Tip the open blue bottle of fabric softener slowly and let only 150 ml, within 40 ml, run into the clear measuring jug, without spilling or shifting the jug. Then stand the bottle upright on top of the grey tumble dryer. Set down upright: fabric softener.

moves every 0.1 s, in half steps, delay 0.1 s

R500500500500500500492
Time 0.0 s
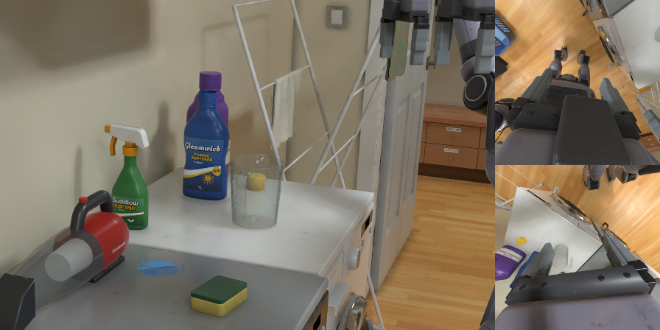C515 R586550683500600500545500410094e626514739 L596542604501600501456499590094e655503565

R497502503500504500500
R489506507501510502500e493508508
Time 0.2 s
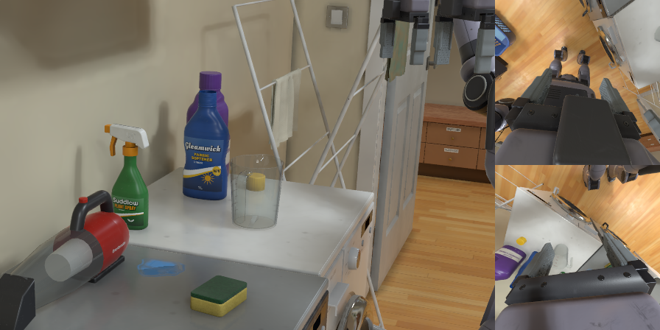C515 R586550683500600500544500410094e626515739 L596542604501600501456499590094e655503565

R478514517500522506500e485520516
R465522527501534511500e491522518
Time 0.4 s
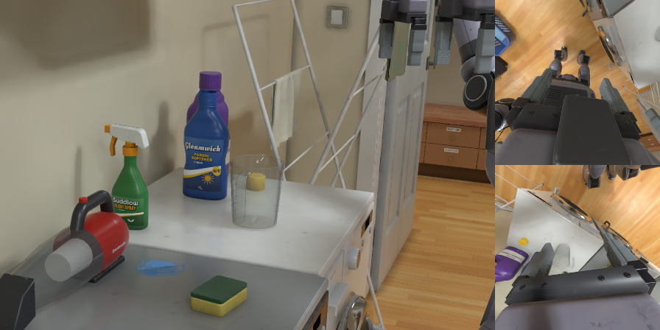C515 R584552684498600501537501407086e624516741 L596542604501600501456499590094e655503565

R451530538500550515500e504518516
R441534545501562519500e513510512
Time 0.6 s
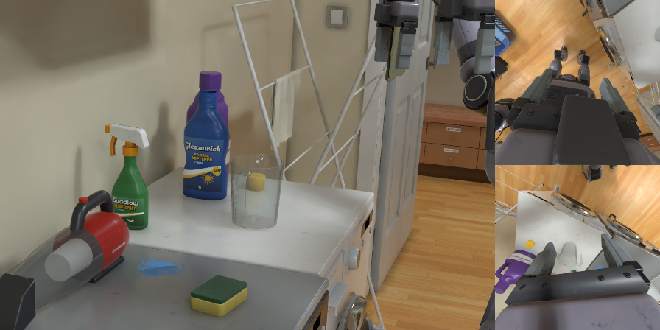C515 R579555688493600501521503402086e624518743 L596542604501600501456500590094e655503565

R435538550498568520500e516508509
R431540550497570524500e517504507
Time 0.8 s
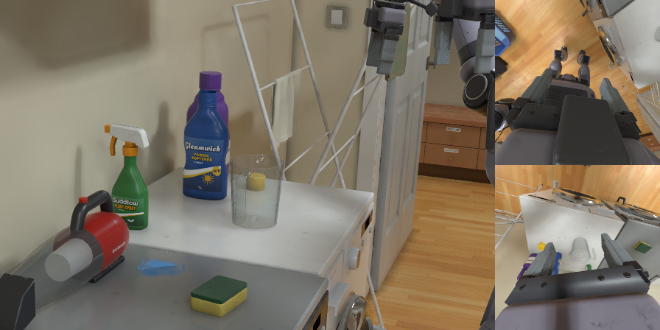C515 R572559693487599503496503400086e626519744 L596542604501600501456499590094e655503565

R431540550495572526500e512508508
R433538549491572524500e499520516
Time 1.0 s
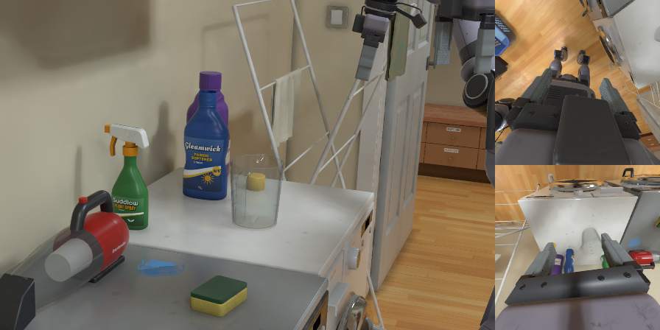C515 R565563698479598506470500404086e627520745 L596542604501600501456499590094e655503565

R436538546488572526500e497520516
R436536546486572527500
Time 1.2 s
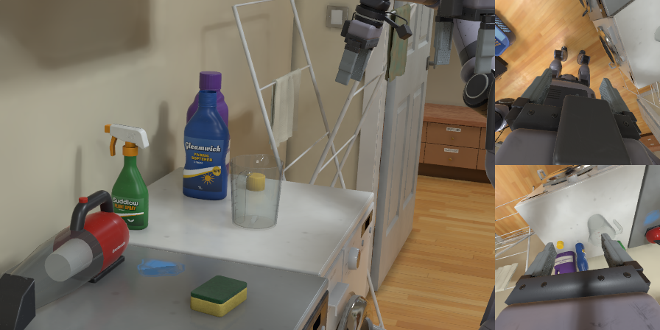C515 R560566702475596507453494412086e627521746 L596542604501600501456499590094e655503565

R439534543483570528500
R442532541481568530500
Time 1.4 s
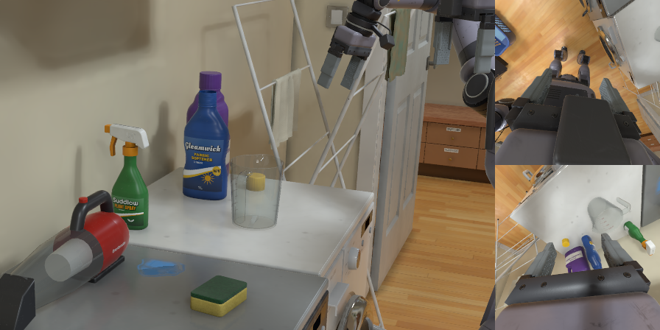C515 R551571708466593510429481432086e627523747 L596542604501600501456499590094e655503565

R443532539479568529500
R443532539476566531500
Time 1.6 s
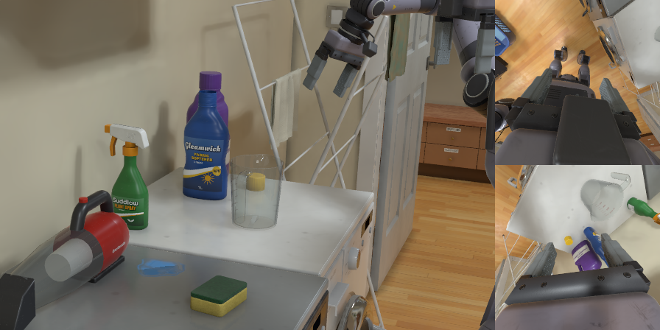C515 R545574712459590512417469453086e627523747 L596542604501600501456499590094e655503565

R445530538474564532500
R448530535471564533500e493496494
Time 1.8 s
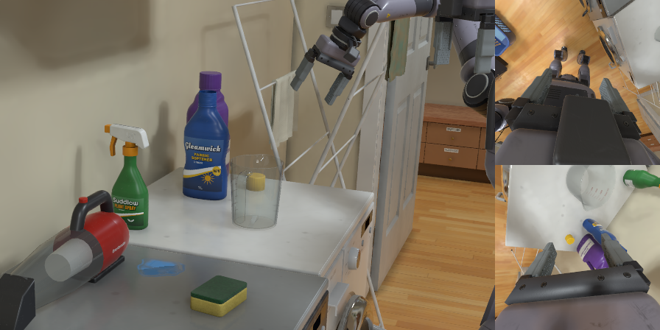C515 R540577716452587514413456477086e626523747 L596542604501600501456499590094e655503565

R449528533468562532500e489496495
R449528531465560533500e485502500
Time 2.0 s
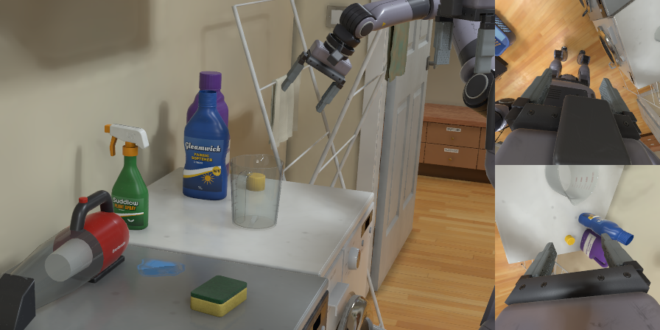C515 R534580719446583516416445502086e625522746 L596542604501600501456499590094e655503565

R452526530463560535500e482510505
R454526528463558535500
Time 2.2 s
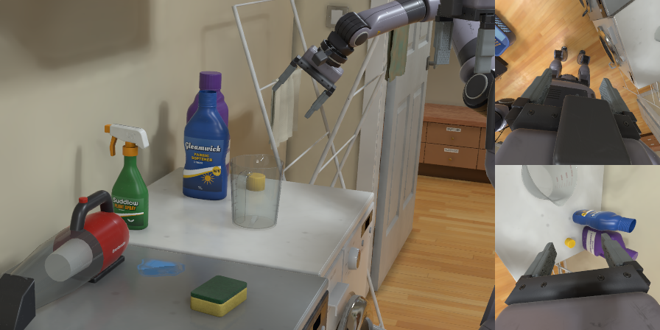C515 R529583722440578518427438527086e623523747 L596542604501600501456500590094e655503565

R455524524461556534500
R458524523458554536500
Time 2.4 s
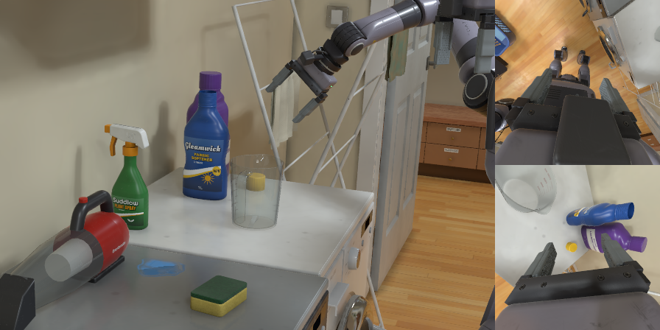C515 R524586725435573520442435549086e621526748 L596542604500600501456499590094e655503565

R460524522456552537500
R460522522454548536500
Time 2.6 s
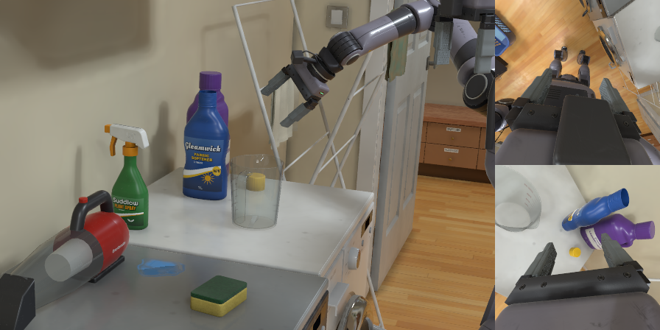C515 R520588727429568522462438569086e618531750 L596542604501600501456499590094e655503565

R461520518451546538500
R464520516449546537500
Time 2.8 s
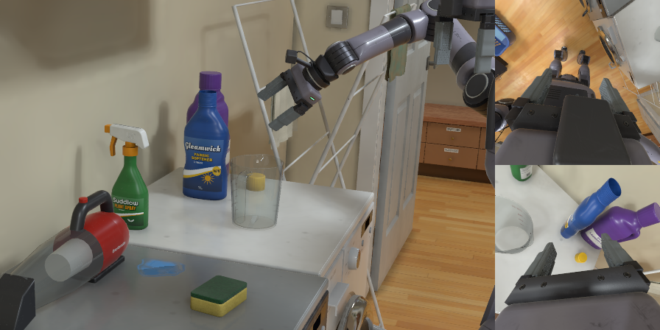C515 R516591730425562523482448583086e617537753 L596542604501600501456499590094e655503565

R466520515449544537500
R469518514449540537500
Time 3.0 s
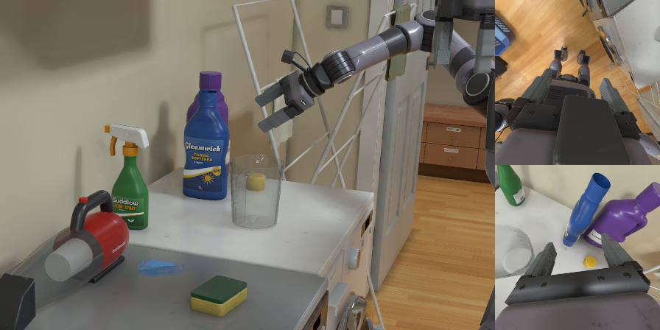C515 R512593731421556524503463593086e615544755 L596542604501600501456499590094e655503565

R472514510454534534500
R477510508460528530500
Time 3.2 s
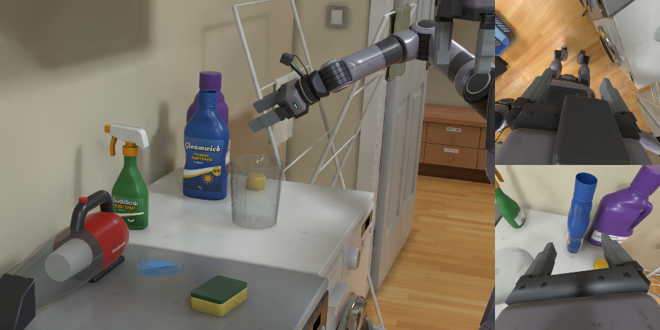C515 R509594732417550526518481596086e613549756 L596542604501600501456499590094e655503565

R484508506470520523500
R491506503479512515500
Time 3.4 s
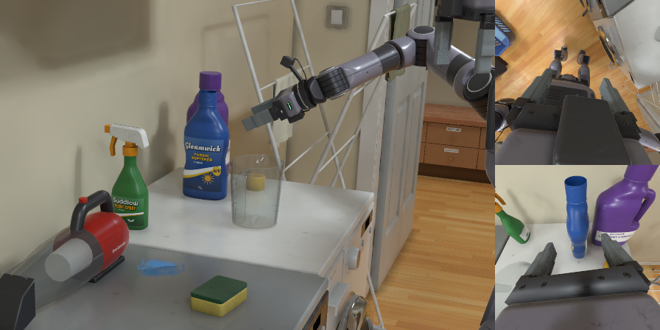C515 R507595733415545526527494596086e612551756 L596542604501600501456499590094e655503565

R495502503489508507500
hold
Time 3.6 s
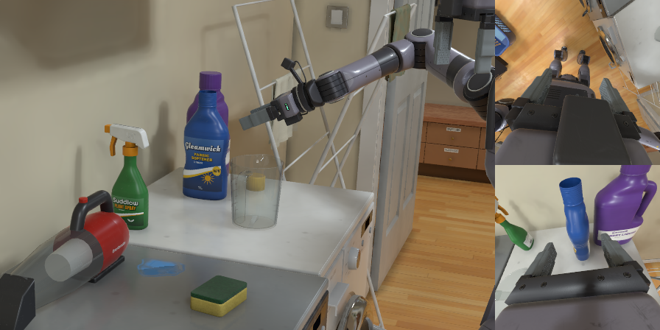C515 R507595733414544527530500595086e612552757 L596542604501600501456499590094e655503565

R500500500
hold
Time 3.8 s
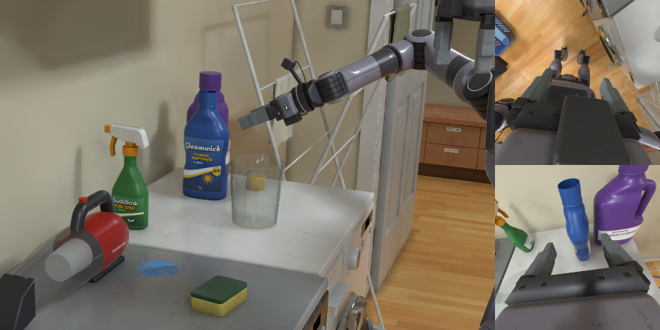C515 R507595733414544527530500595086e612552756 L596542604501600501456499590094e655503565

hold
R495504503
R486508504
R470516510
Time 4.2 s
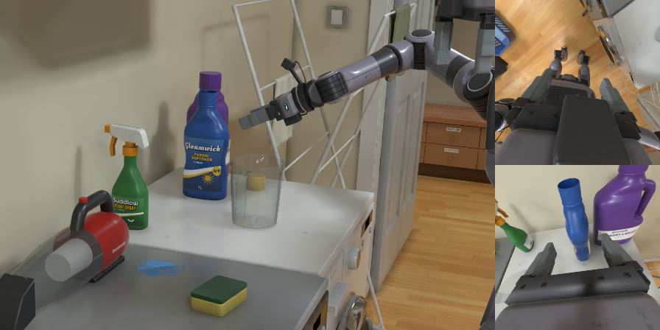C515 R506596734414544527530500595086e611553756 L596542604501600501456499590094e655503565

R454524516
R440532520
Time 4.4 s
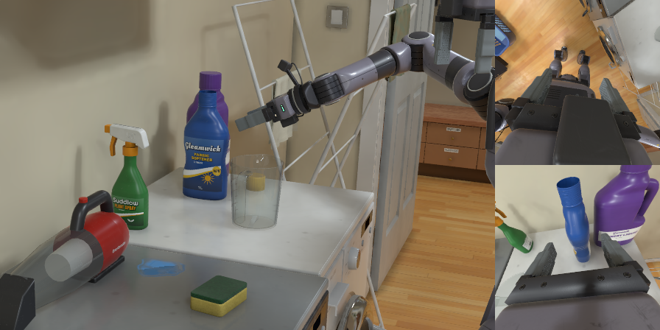C515 R504597735415544528530500595086e610554756 L596542604501600501456499590094e655503565

R430538525
R428538525
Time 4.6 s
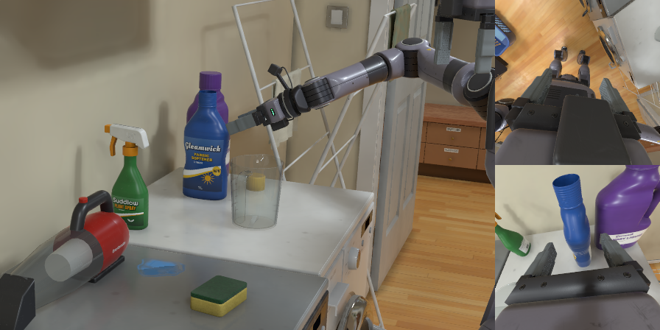C515 R496601737415544527530500595086e603562754 L596542604500600501456499590094e655503565

R431536521
R443528517
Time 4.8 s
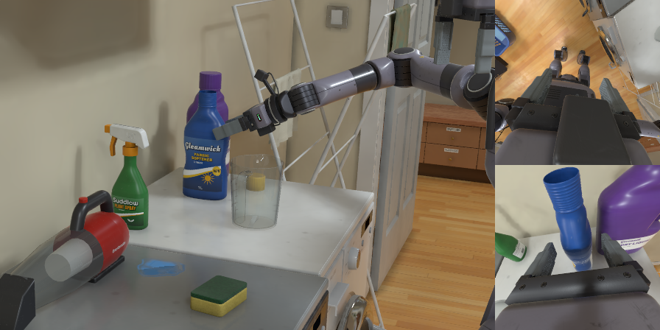C515 R488605740415544527530500595086e599568752 L596542604500600501456499590094e655503565

R459520513499500502497
R472512509
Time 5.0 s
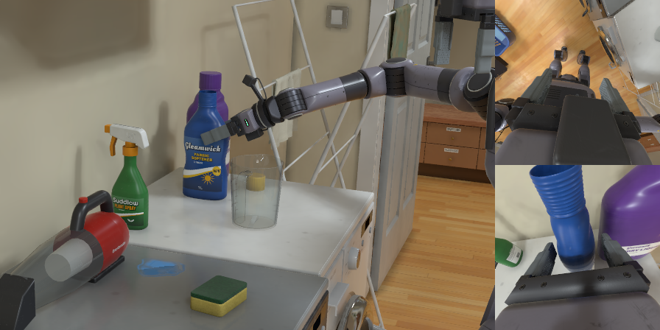C515 R483608741415544527530500595086e597570751 L596542604500600501456499590094e655503565

R482506505
R491504503
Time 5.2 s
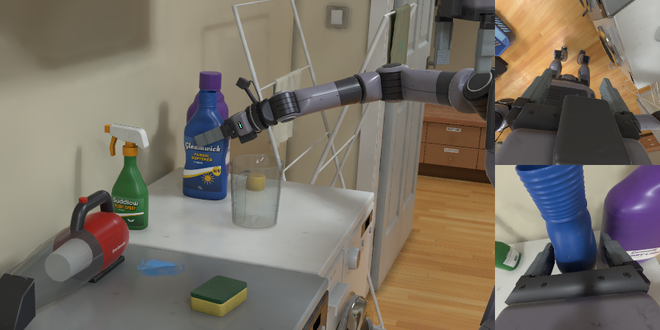C515 R480609742414544527530500595086e595573749 L596542604500600501456499590094e655503565

hold
hold
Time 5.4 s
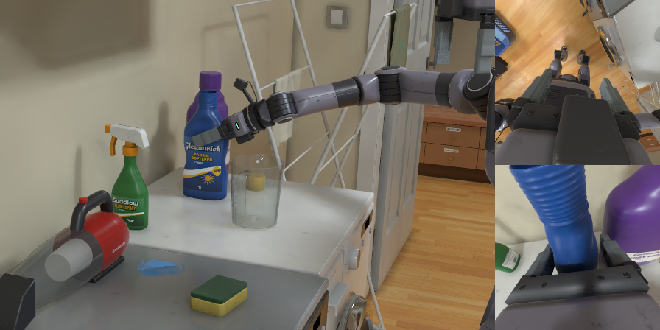C515 R479610743414544527530500595083e594574749 L596542604501600501456499590094e655503565

R500500500500500500460
R500500500500500500460
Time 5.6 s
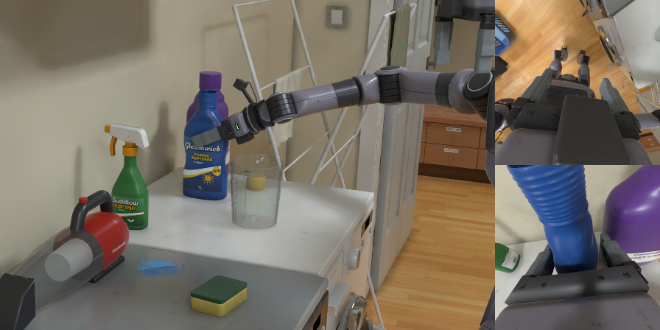C515 R479610743414544527530500595070e594574749 L596542604501600501456499590094e655503565

R500500500500500500490
R500500500500500500490
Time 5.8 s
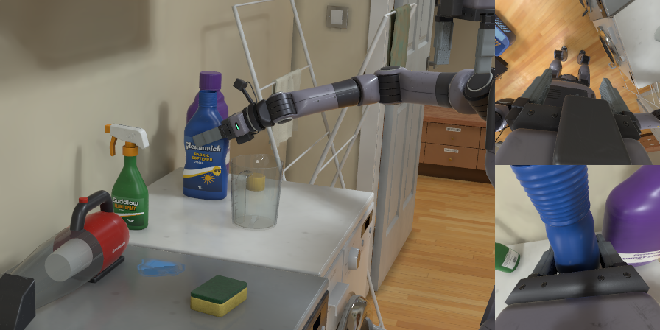C515 R479610743414544527530500595068e594574749 L596542604501600501456499590094e655503565

R500500500500500500490
hold
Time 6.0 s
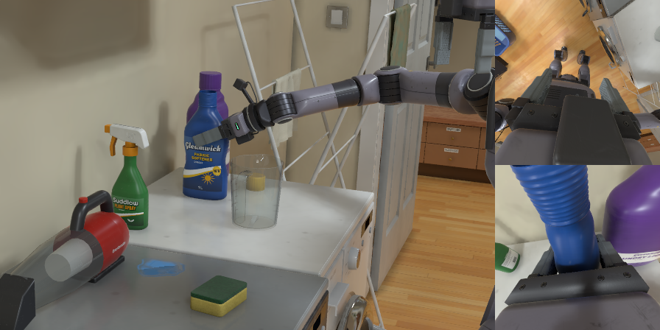C515 R479610743414544527530500595068e594574749 L596542604501600501456500590094e655503565

hold
hold
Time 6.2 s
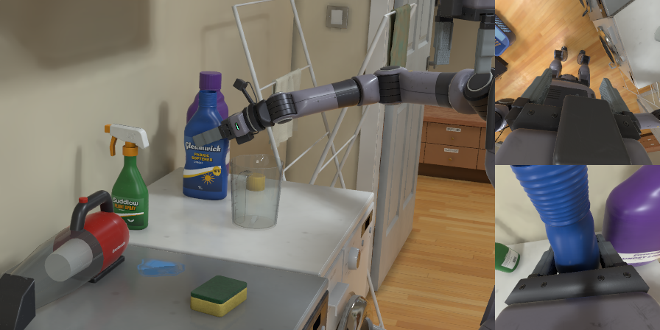C515 R479610743414544527530500595068e594574749 L596542604501600501456500590094e655503565

hold
R500492500
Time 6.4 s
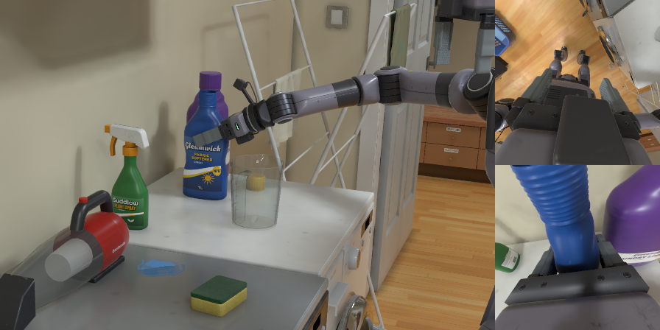C515 R479610743414544527530500595068e594574749 L596542604501600501456500590094e655503565

R500484500
R503464497498496499500
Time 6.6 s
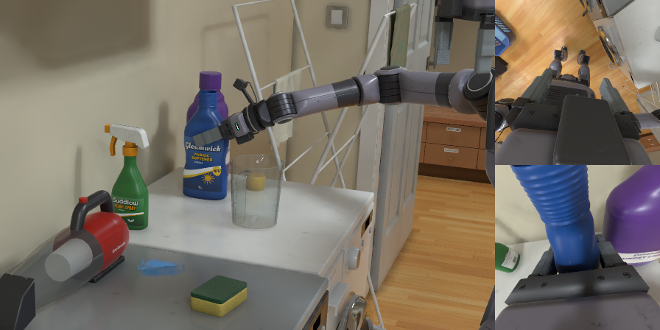C515 R479610743414544527530500595068e594574749 L596542604501600501456500590094e655503565

R509444490496492499500
R516424480492486498500
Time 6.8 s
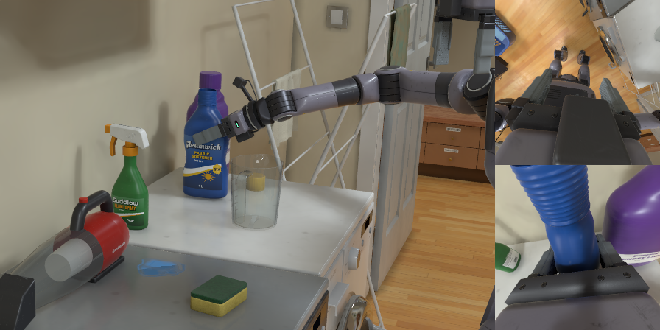C515 R479606742414545525529501596068e595571750 L596542604501600501456500590094e655503565

R521418473488482497500
R524414468486478498500
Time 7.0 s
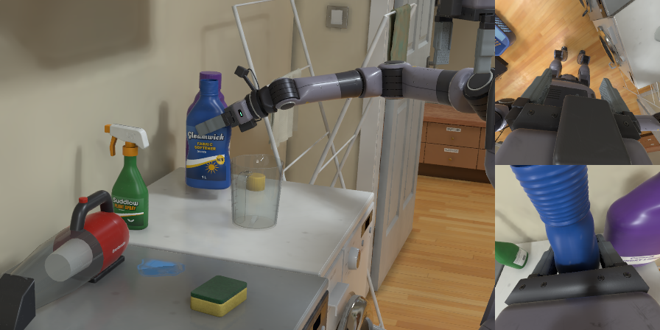C515 R481601740414547521525503597068e596570751 L596542604501600501456500590094e655503565

R526414462485474495500
R528414460485472495500
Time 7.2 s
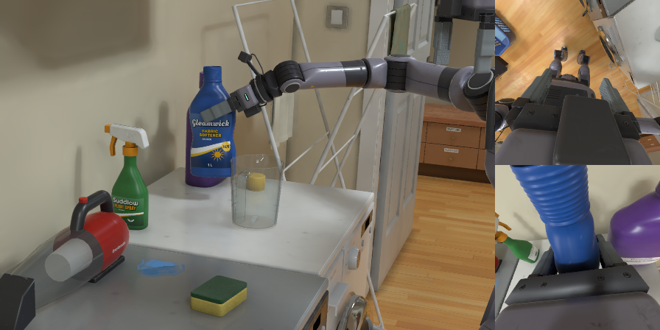C515 R483592737414549512518507598068e599566752 L596542604501600501456500590094e655503565

R531414459483472495500
R534418456482474497500
